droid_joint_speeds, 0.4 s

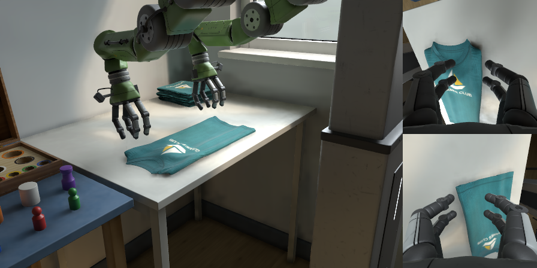R joints 9 19 28 39 134 127 -45, 509 -269 79, -28 2 -96, -95 15 28, 56, tips 19 -36 147, 18 36 146, -18 36 146, -18 -36 146. L joints -13 26 20 38 139 124 -36, 518 82 76, -28 2 -96, 95 -10 -28, 55, tips 19 36 147, 18 -35 147, -18 -35 147, -18 35 146. Torso joints 824. Base. Camera -290 725 455, 61 -71 -36, -77 -64 -3

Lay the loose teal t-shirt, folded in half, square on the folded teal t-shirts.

[-0.07, -0.46, 0.30, 0.42, -0.09, 0.29, 0.40, 0.56, 0.000, 0.000, 0.000, 0.000, 0.000, 0.000, 0.000, 0.000, 0.000, 0.000, 0.000, 0.000, -0.14, -0.16, 0.22, 0.09, -0.11, 0.10, -0.44, 0.56, 0.000, 0.000, 0.000, 0.000, 0.000, 0.000, 0.000, 0.000, 0.000, 0.000, 0.000, 0.000, 0.000, 0.000, 0.000, 0.000]
